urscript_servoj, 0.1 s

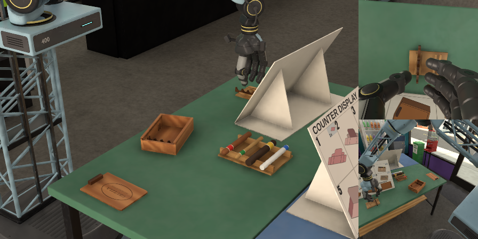R joints -22 57 18 83 -23 43 -37, 704 425 76, 0 -1 -100, 6 100 0, 24, tips 0 -25 176, 30 23 178, 0 23 178, -30 23 178. Torso joints 605. Base. Camera 1597 -1250 893, -52 72 -46, 82 57 -4
servoj([-0.3836, 0.9957, 0.3172, 1.4569, -0.4035, 0.7525, -0.6499])
rq_move(215)
set_thumb([0.000, -0.025, 0.176])
set_index([0.030, 0.023, 0.178])
set_middle([0.000, 0.023, 0.178])
set_ring([-0.030, 0.023, 0.178])
set_torso([0.605])
set_base([0.000, 0.000, 0.0000])

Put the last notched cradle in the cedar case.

servoj([-0.3839, 1.0067, 0.3141, 1.4558, -0.4064, 0.7423, -0.6497])
rq_move(214)
set_index([0.030, 0.022, 0.178])
set_base([0.000, 0.000, 0.0001])
